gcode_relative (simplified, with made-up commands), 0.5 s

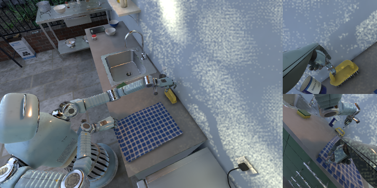R 266 277 966, 0 0 -100, 50 87 0, 2, tips 16 70 127, 17 109 128, 7 69 82, -9 63 71, -21 61 62. L 586 702 1049, 13 12 -98, -73 -66 -18, 26, tips 17 -54 128, 16 -124 128, 7 -68 82, -9 -63 72, -21 -61 63. Camera 647 8 1885, -25 54 -80, 92 38 -3

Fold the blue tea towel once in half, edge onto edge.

T1 G91 G1 X-2.8 Y31.3 Z-14.2 A0.1 B-0.1 C-5.0 S4.5
T1 M100 (thumb) -0.1 0.9 -0.7
T2 G91 G1 X0.3 Y-0.4 Z0.1 A0.0 B0.0 C0.0 S26.5
